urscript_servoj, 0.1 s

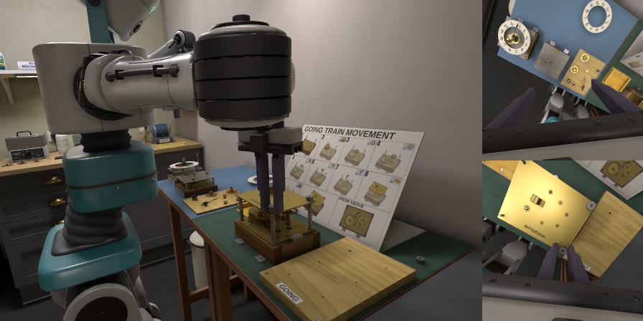R joints 75 77 -74 133 89 -93 33, 321 -303 133, 0 0 -100, 38 -93 0, 22. L joints 118 57 -87 117 -63 106 -78, 353 239 317, 0 0 -100, 61 -79 0, 128. Torso joints 389. Base. Camera 1 -772 357, 46 86 -21, 87 -49 -7
servoj([1.3098, 1.3515, -1.2950, 2.3297, 1.5450, -1.6215, 0.5801]) # right
rq_move(211) # right
servoj([2.0664, 0.9892, -1.5146, 2.0419, -1.1042, 1.8545, -1.3616]) # left
rq_move(0) # left
set_torso([0.389])
set_base([0.000, 0.000, 0.0000])

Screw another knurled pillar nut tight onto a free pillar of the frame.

servoj([1.2986, 1.3521, -1.2802, 2.3273, 1.5480, -1.6265, 0.1053]) # right
servoj([2.0671, 0.9882, -1.5142, 2.0405, -1.1033, 1.8555, -1.3617]) # left
